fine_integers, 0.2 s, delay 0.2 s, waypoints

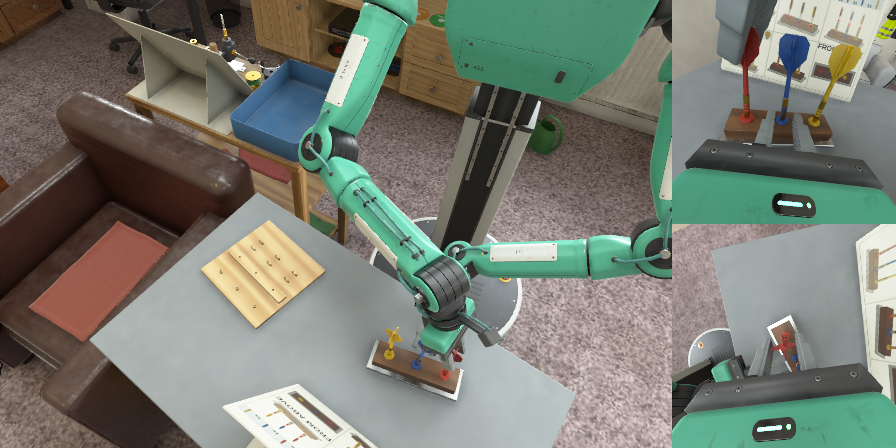R 594 53 143, 10 32 -94, 96 -26 1, 33. L 561 -3 63, 96 -9 -26, -10 -100 0, 26. Base. Camera 992 -23 1012, -55 -23 -80, -39 92 0
59422,5293,14254,-23116,-17700,-4124,3297,56115,-276,6296,24495,-1223,18731,2557,0,0,0

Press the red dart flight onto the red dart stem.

59270,5545,14328,-23171,-17740,-4034,2401,56157,-217,6303,24470,-1288,18689,2557,11,0,0
